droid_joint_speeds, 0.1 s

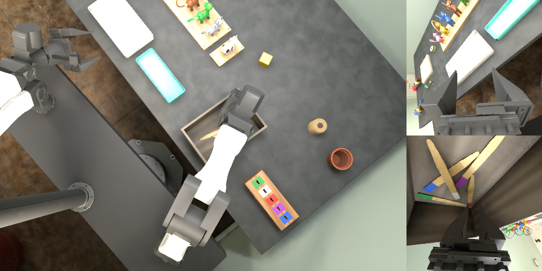R joints 20 28 103 21 79 6, 466 -115 847, 38 34 -86, -32 92 22, 23. L joints -30 -55 175 14 66 114, 296 313 904, 77 -3 -63, -47 -70 -54, 75. Camera 277 -196 1814, 8 8 -99, 73 -68 1

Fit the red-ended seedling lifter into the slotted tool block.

[0.10, -0.23, 1.02, -1.54, 0.28, -0.16, 0.69, 0.00, 0.00, 0.00, 0.00, 0.00, 0.00, 0.00]
